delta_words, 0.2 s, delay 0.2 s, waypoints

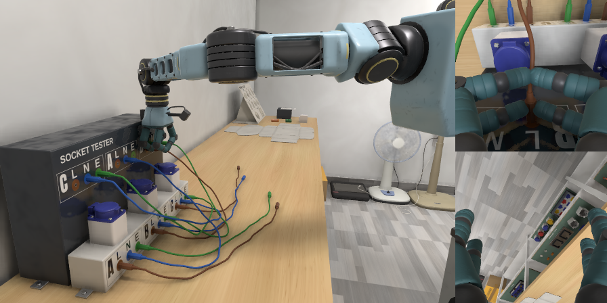R 672 58 1068, 0 100 0, -96 0 -27, 112, tips 19 -66 131, 19 66 131, -19 66 131, -19 -66 131. L -183 240 865, 0 100 0, -29 0 -96, 0, tips 19 5 108, 19 -7 108, -19 -10 107, -19 10 107. Base. Camera 416, 0 26 97, 100 0 0

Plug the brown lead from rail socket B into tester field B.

R left 1 tipaway 0 L left 6 away 2 tipaway 0t500486487i500521477m500520480r500480480 B501500500
